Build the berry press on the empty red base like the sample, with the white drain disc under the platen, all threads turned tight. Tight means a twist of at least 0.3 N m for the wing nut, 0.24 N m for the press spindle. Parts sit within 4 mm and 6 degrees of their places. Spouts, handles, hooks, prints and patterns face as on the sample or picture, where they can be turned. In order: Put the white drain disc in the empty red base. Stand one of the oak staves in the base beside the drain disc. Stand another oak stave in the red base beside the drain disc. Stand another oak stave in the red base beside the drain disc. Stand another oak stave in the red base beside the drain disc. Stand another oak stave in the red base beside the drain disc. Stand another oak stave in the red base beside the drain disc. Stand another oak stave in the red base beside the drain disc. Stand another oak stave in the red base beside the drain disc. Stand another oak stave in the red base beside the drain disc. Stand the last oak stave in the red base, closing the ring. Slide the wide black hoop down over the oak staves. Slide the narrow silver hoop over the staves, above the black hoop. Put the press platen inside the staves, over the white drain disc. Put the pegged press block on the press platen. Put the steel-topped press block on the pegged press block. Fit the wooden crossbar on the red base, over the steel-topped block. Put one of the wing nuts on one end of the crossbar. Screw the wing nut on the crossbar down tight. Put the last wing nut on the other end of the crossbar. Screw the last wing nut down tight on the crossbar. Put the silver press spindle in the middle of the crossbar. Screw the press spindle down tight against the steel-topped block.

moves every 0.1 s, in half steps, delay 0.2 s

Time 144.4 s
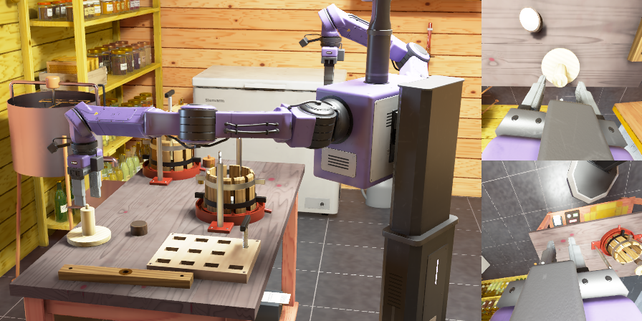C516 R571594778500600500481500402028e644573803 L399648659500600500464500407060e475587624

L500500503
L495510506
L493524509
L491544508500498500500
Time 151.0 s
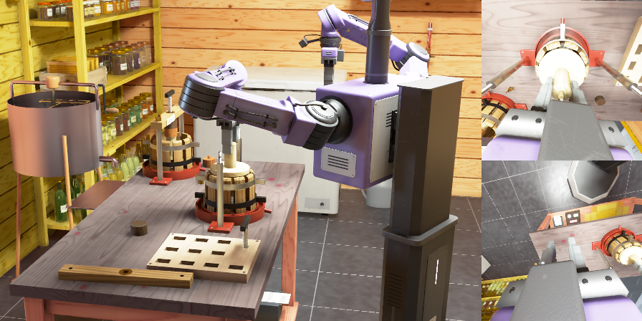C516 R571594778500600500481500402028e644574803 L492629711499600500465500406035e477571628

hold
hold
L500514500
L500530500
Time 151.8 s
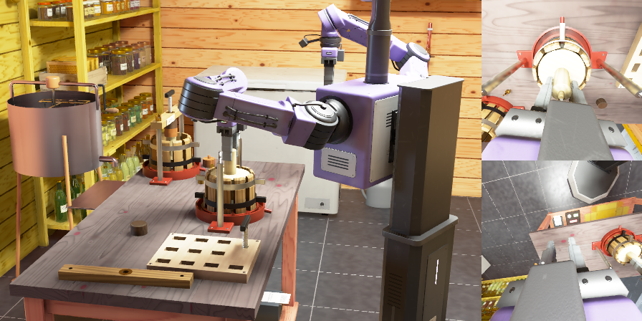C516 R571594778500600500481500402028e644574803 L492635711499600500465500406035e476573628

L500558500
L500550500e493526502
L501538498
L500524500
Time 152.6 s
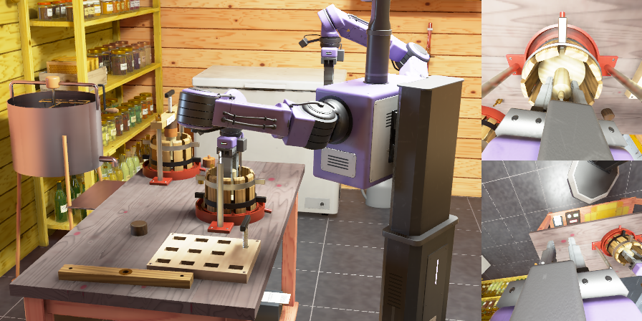C516 R571594778500600500481500402028e644574803 L492649711499600500465500406035e475579630

R507522539500526500540 L500498500
R513542574500550500525 L500480500
R519560602500570500500 L501456498
R523574628500588500500 L500420490
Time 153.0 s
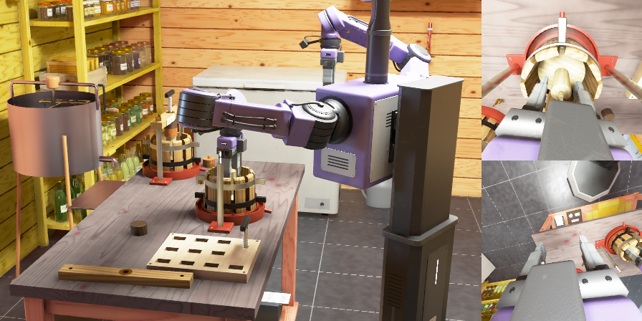C516 R572597783500600500470500405070e646576802 L492649711499600500465500407052e475579630

R526582641500598500500 L499392476
R527586646502602501500 L494374447
R527586646503602500500 L491370419
R529586648503602500500 L487372398e538506400
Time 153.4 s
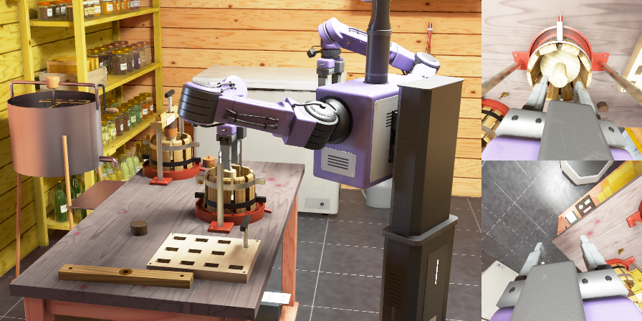C516 R575607802500600499432499427070e653581802 L492636709499600500465500406052e476575627

R527586646503602500500 L487376388
R527586649503604500500 L486384389
R527588649503604500500e487522507 L487396398497502498500
R526588651503604500500e473520512 L489428417
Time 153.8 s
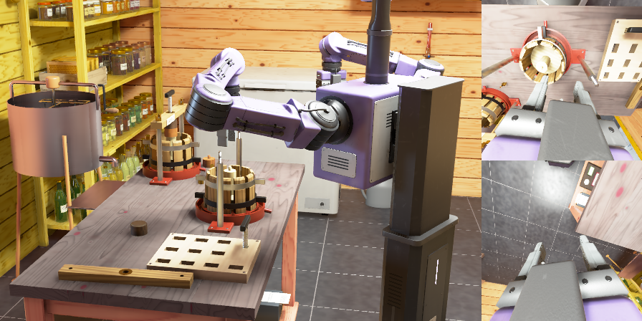C516 R580622826500600499403500476070e657586801 L490615693499600501465501406052e482575612

R526588651502602501500e462524516 L491460437
R525586649502602501500 L494486462
R526586648502602501500 L496496482
R525586639503598500500
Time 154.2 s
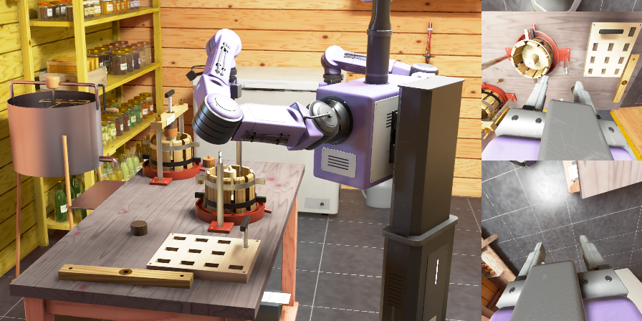C516 R584636850500600499406501533070e653589802 L488604680500600501464501407052e487579602

R522584627503588500500
R516574596503566500500
R509558563504544501500
R502536532
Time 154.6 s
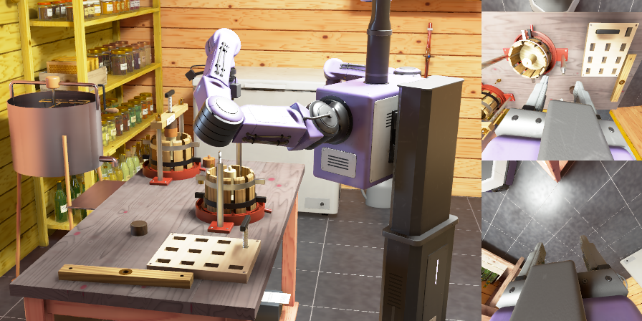C516 R589650872500600498436501577070e641592806 L488604678500600500464500407052e488580600

R500516513503510500500
hold
hold
hold
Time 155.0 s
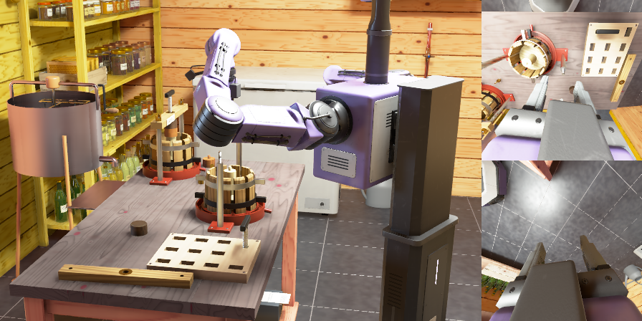C516 R590656878500600499448500585070e633595806 L488604678500600500464500407052e488580600

hold
hold
R498500499
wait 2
B500500503
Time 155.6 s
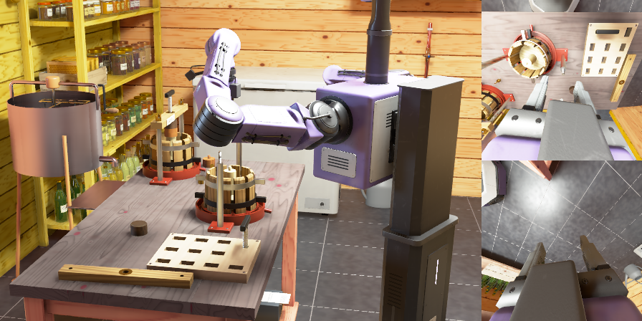C516 R589656878500600500448500585070e633595806 L488604678500600500464500407052e488580600

B500500512
B500500526
R496498499 L500500497 B500500541
R494498498 B500500553
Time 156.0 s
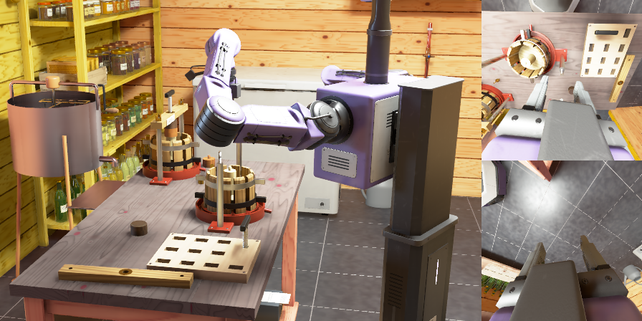C516 R586656878500600500446500584070e632595807 L488604676500600500466500406052e489580599

R494498498 B500500563
R496498499 L500500497500498500500 B500500572
B500500579
B500500583
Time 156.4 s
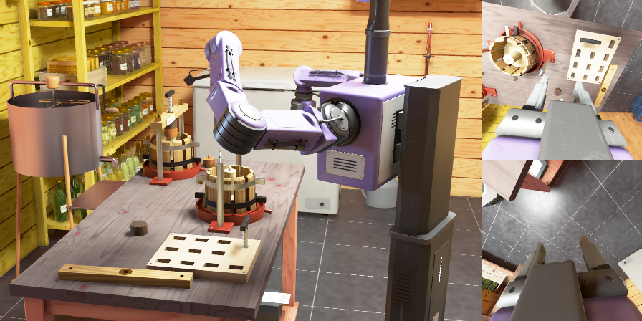C516 R556656873500600500434500575070e614595810 L490604660500600500480500402052e500580585

R498498499 L500500497 B500500584
B500500582
L501500498 B500500579
B500500572
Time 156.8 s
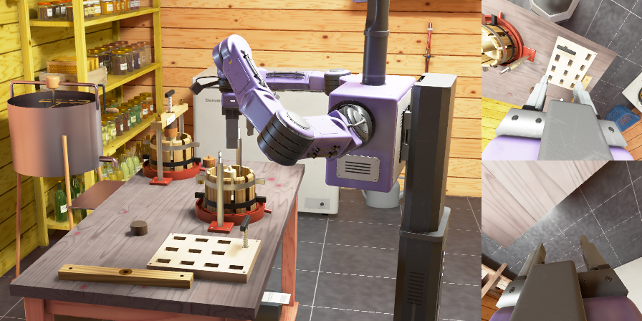C516 R512656858500600500419500559070e583595809 L496604635500600500503500400052e523580565

L502500501 B500500564
B500500552
R503502502 B500500540
L500500503 B500500526
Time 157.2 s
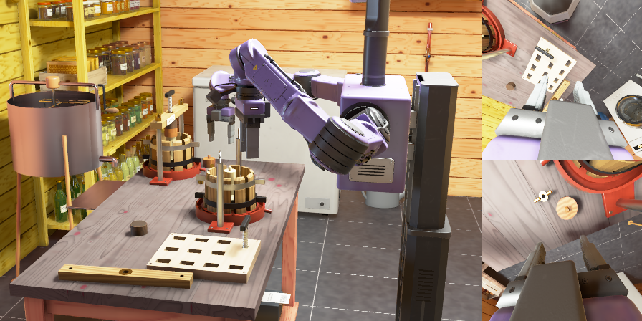C516 R479656838500600500409500542070e557595803 L506604616500600500523500403052e547580552

R505502504 B500500513
R505500504 L499500504
hold
L499498502
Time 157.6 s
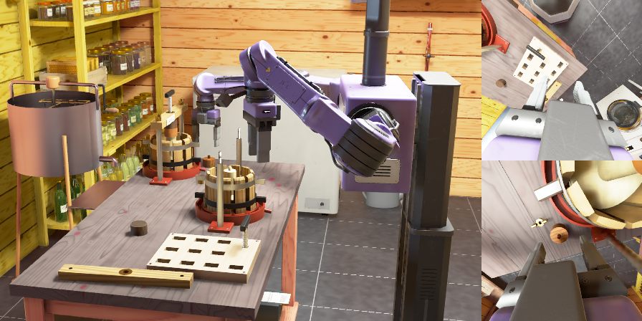C516 R469656830501600500407500536070e547595799 L511604610500600500529500404052e558580548

hold
hold
hold
hold
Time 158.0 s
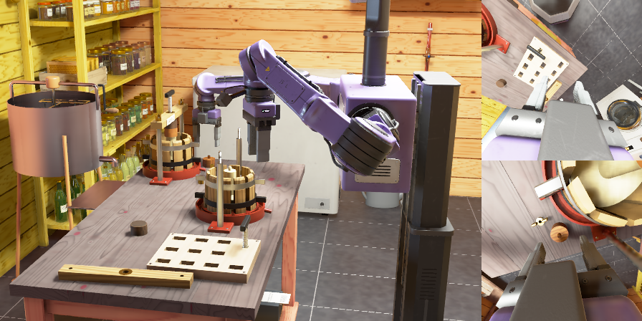C516 R469656830500600500407500536070e547595800 L510604610500600500529500404052e557580548

R498516499
R498530499
R497542498
R497542500
R500530500
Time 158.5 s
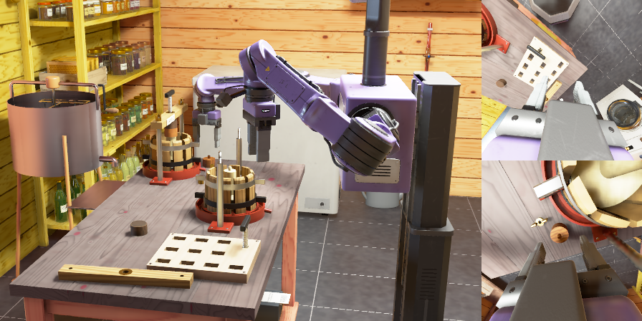C516 R469658830500600500407500536070e547595800 L510604610500600500529500404052e557580548

R502516501
hold
hold
hold
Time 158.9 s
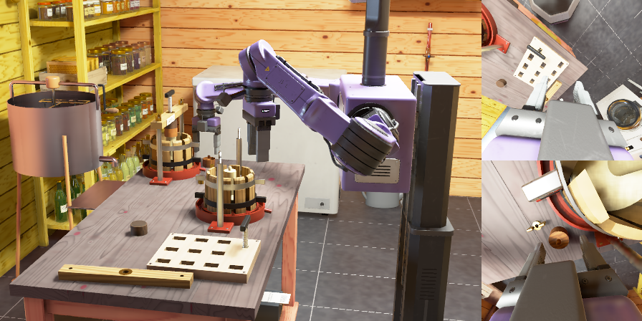C516 R469663830500600500407500536070e546597799 L510604610500600500529500404052e557580548

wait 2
R507510498
R512520497502498501500
R514540498
R508552499
R504556501
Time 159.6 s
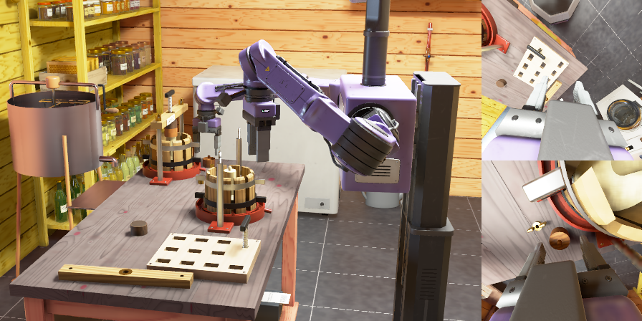C516 R470665830500600500407500536070e547597800 L510604610500600500529500404052e557580548

R500548500
R500530500
hold
hold
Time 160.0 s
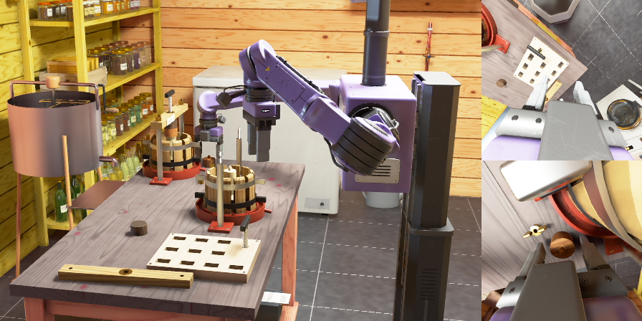C516 R471673830500600501406500535070e547600800 L510604610500600500529500404052e557580548

hold
R500500500500500500460
R500500500500500500460
R500500500500500500460
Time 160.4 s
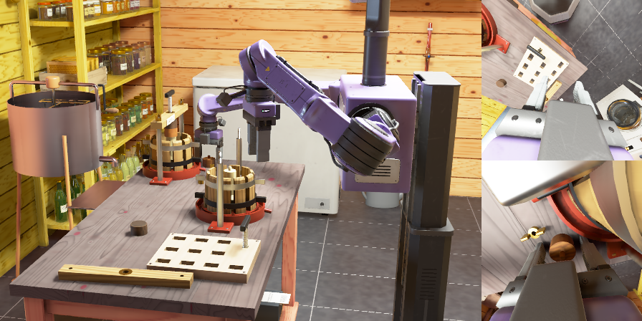C516 R471675830500600501406500535070e547601799 L510604610500600500529500404052e557580548

R500500500500500500460
R500500500500500500490
R500500500500500500490
R500500500500500500490
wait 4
R502478497
R502454491500502500500
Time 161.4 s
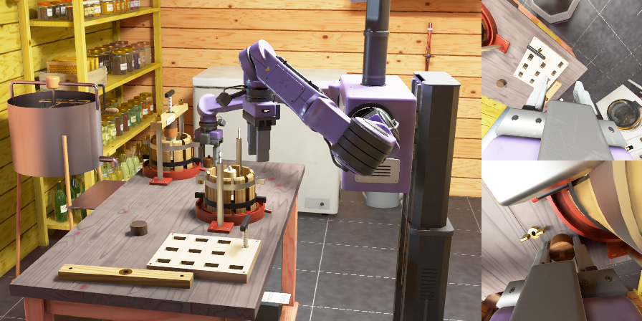C516 R471675830500600501406500535045e547601799 L510604610500600500529500404052e557580548

R505416468499506502500e535470527
R510394439499510502500
R517390401500516500500
R522400369498522499500
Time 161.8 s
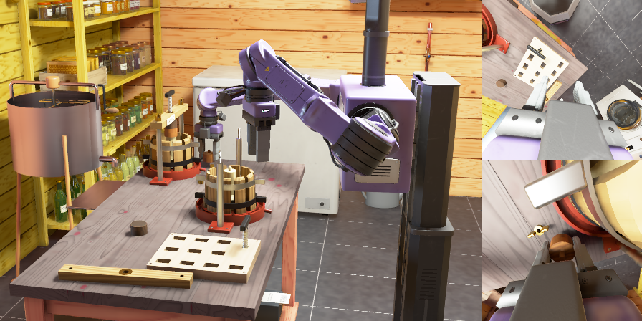C516 R471667827499600500407499537045e549598801 L510604610500600500529499404052e557580548

R525422346498526499500
R528442333497528498500e524478511
R528456329497528498500e508484503
R529464324498528496500e497486498
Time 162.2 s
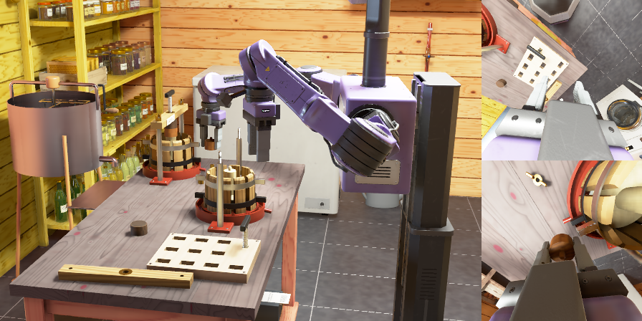C516 R474651807499600501412498548045e558592806 L510604610500600500529499404052e557580548

R529466324498528499500e483484492
R529466321498528499500
R528468323498528499500
R529468324498530499500
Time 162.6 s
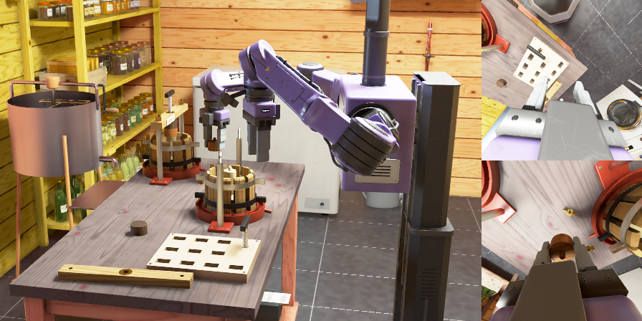C516 R478645779499600501421499561045e559589806 L510604610500600499529499404052e557580548

R529468324498530499500e438464459
R529468324498530499500e432466451
R531468323498528499500e424460438
R529468324498528499500e422458428
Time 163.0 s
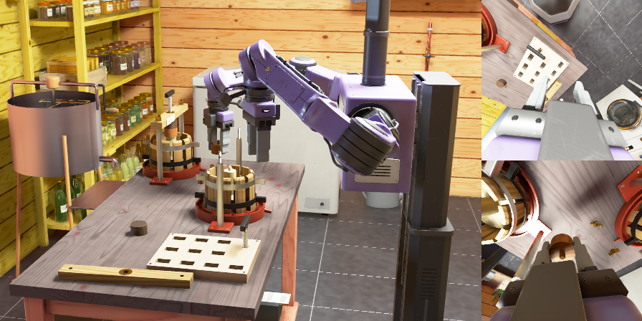C516 R483640751499600501432499573045e551584802 L510604610500600499529499404052e557580548

R528474329498528499500e424456419
R526482342498526499500e431462417
R520500378498520499500
R513516419497514500500
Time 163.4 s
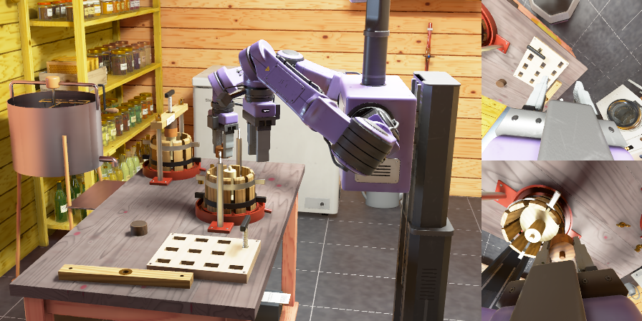C516 R487635723500600501444499583045e539577791 L510604610500600499529499404052e557580548

R507518459
hold
R501504496
R501502498500500500500
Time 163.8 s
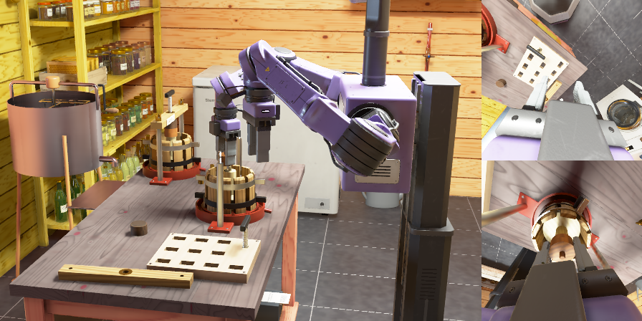C516 R489637709500600500451500587045e532574782 L510604610500600500529500404052e557580548

hold
hold
hold
hold
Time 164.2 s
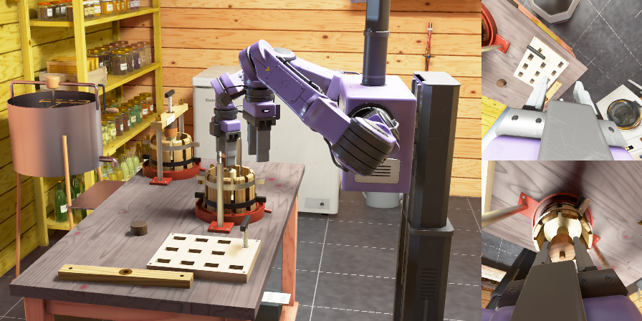C516 R489637709500600500451500587045e531574782 L510604610500600500529500404052e557580548

hold
R503500502
R506500505
R509502507501500498500
R512502507
R512502507
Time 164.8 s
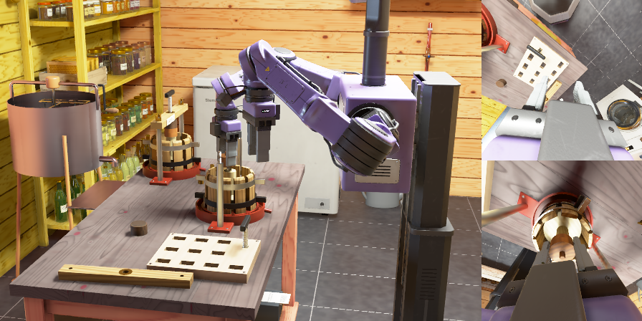C516 R490637709500600500451500587045e532574782 L510604610500600500529500404052e557580548

R511504506501500498500
R508506503
R505510504
R502512501
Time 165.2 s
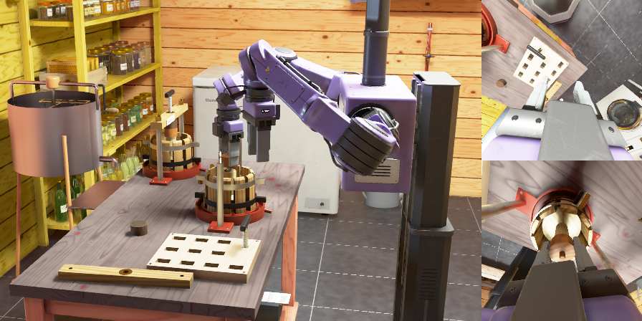C516 R492638710501600501451500587045e532574783 L510604610500600500529500404052e557580548

R502514501
R500514500
R500514500
R500512500
